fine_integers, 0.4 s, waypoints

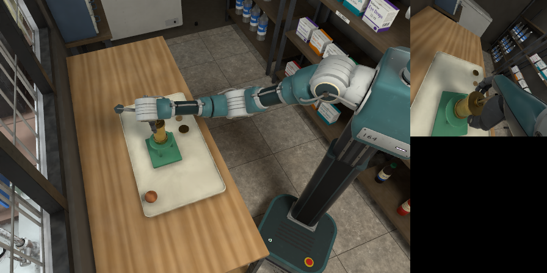R 207 -700 985, 0 0 -100, -90 -44 0, 57, tips 15 10 124, 25 82 125, 6 83 125, -10 43 56, -22 42 51. Base. Camera 713 -160 1861, -50 -31 -81, -52 85 -1
20666,-69978,98532,-26658,16574,-21,5693,1527,1031,12441,2470,8156,12514,630,8293,12539,-1022,4286,5608,-2204,4217,5105,0,0,0

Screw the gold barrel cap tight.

20699,-69867,98583,-30428,7880,-152,6668,1488,581,12446,2370,8755,12514,633,8829,12540,-1013,4016,6434,-2125,3959,5820,5,-5,-3
